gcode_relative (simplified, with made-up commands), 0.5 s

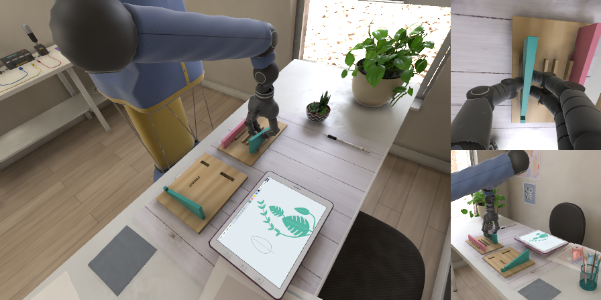R 610 28 66, -7 -1 -100, -100 -6 7, 6, tips 0 -14 176, 15 14 177, -15 14 177. Base. Camera 1013 -506 698, -53 45 -72, 73 67 -12

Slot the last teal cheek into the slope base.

G91 G1 X-3.6 Y-26.2 Z52.3 A0.2 B0.0 C14.7 S0.0
M100 (thumb) 0.0 -1.0 0.4
